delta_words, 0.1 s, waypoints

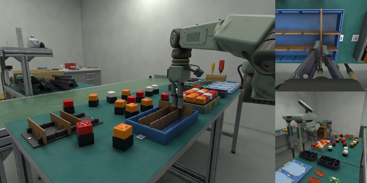R 160 175 594, 0 100 -1, 65 1 76, 2. Base. Camera 241, 0 21 98, 100 0 0

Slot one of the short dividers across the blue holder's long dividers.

R right 1 down 1 tipaway 0 open 15 B501501500
